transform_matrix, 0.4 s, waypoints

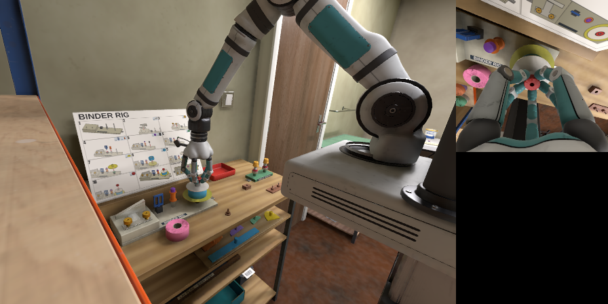R 548 143 113, 0 0 -100, -57 -82 0, 23, tips 0 -20 146, 19 -5 146, 11 16 147, -11 16 146, -19 -6 146. Base. Camera -32 563 458, 68 -66 -31, -68 -73 7
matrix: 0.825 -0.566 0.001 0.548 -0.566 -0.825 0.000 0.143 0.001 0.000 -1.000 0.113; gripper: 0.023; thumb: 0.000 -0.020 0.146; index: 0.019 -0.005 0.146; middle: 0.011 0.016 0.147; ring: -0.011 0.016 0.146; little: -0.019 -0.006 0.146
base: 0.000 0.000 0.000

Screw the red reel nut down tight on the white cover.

matrix: 0.477 -0.879 0.000 0.548 -0.879 -0.477 -0.002 0.143 0.002 0.001 -1.000 0.113; gripper: 0.009; thumb: 0.000 -0.007 0.140; index: 0.001 -0.001 0.136; middle: 0.001 0.001 0.137; ring: -0.002 0.001 0.136; little: -0.002 0.001 0.136
